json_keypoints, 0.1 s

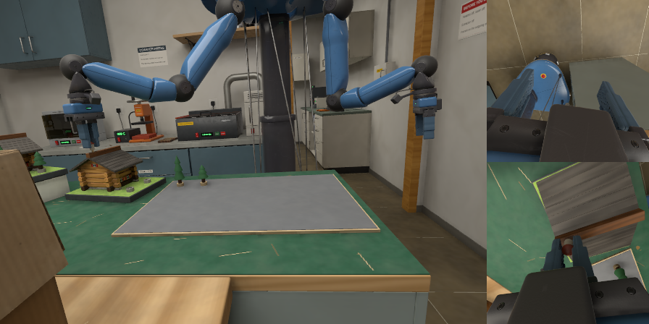R 329 -704 172, 0 -1 -100, -84 54 -1, 17. L 352 406 110, 7 5 -100, 88 -47 4, 94. Base. Camera 1175 -316 271, -97 9 -23, 11 99 -7
{"right": {"points": [328.1, -703.8, 292.4, 344.1, -714.4, 172.5, 313.3, -694.6, 172.2]}, "left": {"points": [343.3, 399.7, 229.4, 402.0, 378.9, 112.0, 301.4, 432.3, 107.6]}, "base": [0.0, 0.0, 0.000]}

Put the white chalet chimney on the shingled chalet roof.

{"right": {"points": [327.3, -704.4, 289.5, 336.3, -710.5, 169.6, 319.4, -699.6, 169.5]}, "left": {"points": [343.3, 399.7, 229.2, 402.0, 378.8, 111.8, 301.4, 432.3, 107.4]}, "base": [0.1, -0.1, 0.000]}
